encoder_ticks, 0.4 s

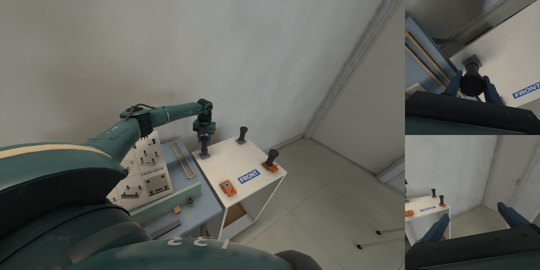R joints -32 8 81 138 110 -73 113, 245 -425 1066, 96 24 -12, 26 -89 38, 110. L joints 72 40 -80 58 -100 81 32, 577 343 836, 0 -2 -100, 26 -97 1, 46. Torso joints 394. Base. Head 33 39. Camera 101 47 1333, 65 42 -63, 54 -84 0
1685,2137,2971,3614,3300,1220,3338,110,2864,2504,1141,2703,909,2968,2412,46,394,0,0,2048,2424,2493

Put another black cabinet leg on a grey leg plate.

1685,2137,2972,3614,3300,1220,3338,110,2857,2500,1140,2694,908,2959,2408,36,394,0,0,2048,2423,2493
